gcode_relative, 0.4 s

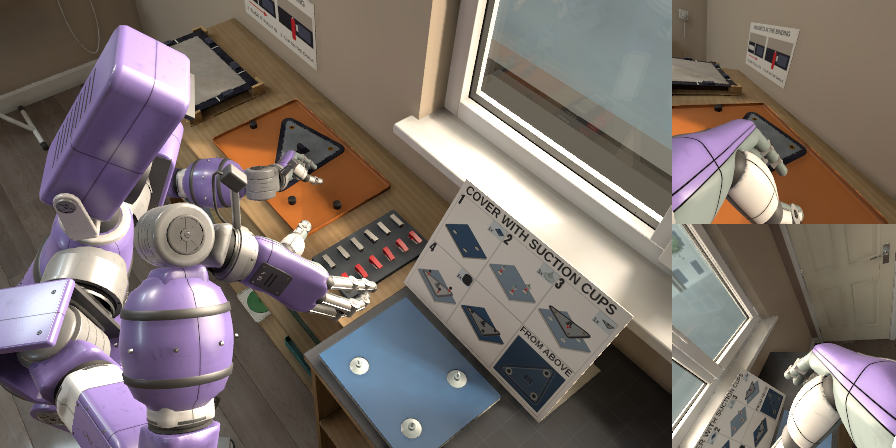R 438 -141 568, 45 67 -59, 68 -68 -25, 96, tips 15 -12 123, 21 106 124, 4 106 125, -13 107 122. L 379 484 87, 71 22 -67, 30 -95 0, 23, tips 15 -21 125, 15 -73 126, 6 -43 74, -10 -40 66. Base. Camera 448 -601 1195, -1 64 -77, 100 0 -1

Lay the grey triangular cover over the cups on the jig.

T2 G91 G1 X-47.6 Y82.9 Z-4.5 A-0.4 B0.3 C15.6 S22.9
